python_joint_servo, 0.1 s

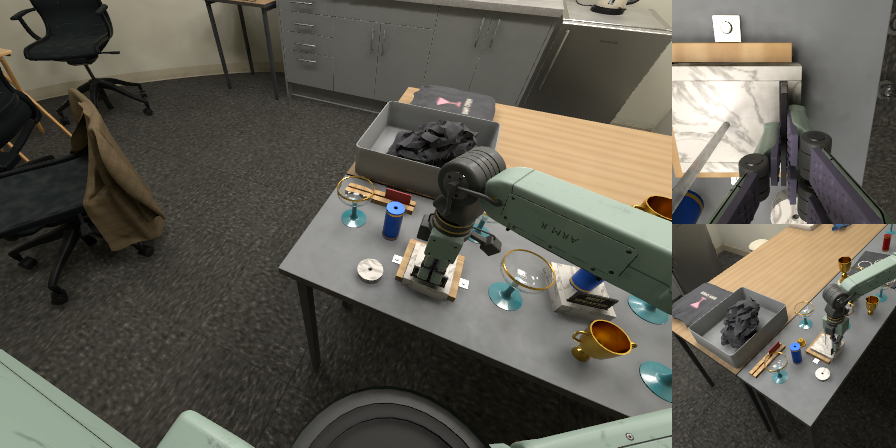R joints 63 103 -90 126 -79 83 152, 614 2 824, -1 0 -100, -100 1 1, 3. Torso joints 610. Base. Camera 228 34 1338, 61 29 -74, 43 -90 0
arm.servo_j([1.103, 1.794, -1.563, 2.194, -1.380, 1.451, 2.658])
arm.gripper.move(0.003)
torso.move(0.610)
base.move(0.000, 0.000, 0.000)

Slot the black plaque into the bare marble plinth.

arm.gripper.move(0.043)
